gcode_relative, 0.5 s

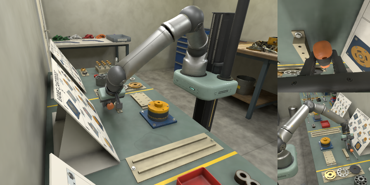R 620 71 45, 3 -58 -81, 100 6 0, 33. Base. Camera 816 794 447, -40 -81 -42, -90 44 2

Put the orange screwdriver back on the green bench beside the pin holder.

G91 G1 X0.5 Y-0.2 Z-22.7 A0.0 B0.0 C0.0 S0.2
